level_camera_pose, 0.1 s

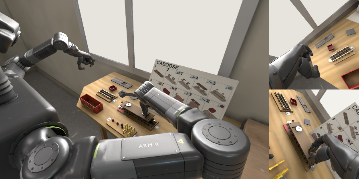R 36 510 540, 1 100 0, 16 0 99, 9, tips 15 33 124, 24 57 125, 6 57 125, -10 42 56, -22 41 51. L -320 389 825, 0 100 0, -65 0 -76, 23, tips 17 -20 106, 17 -74 107, 6 -44 74, -10 -40 66, -21 -39 59. Base. Camera 586, -2 56 82, 100 3 0
R509628385501600500516500599009t500500500i500500500m500500500r500500500l500500500 L420597456500600500435500424023t500500500i500500500m500500500r500500500l500500500 B500500500

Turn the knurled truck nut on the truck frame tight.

R509628385500600499555500583000t502516495i498494498m500491496r500501499l500501500 L420597456500600500435500424024t500501500r500500499
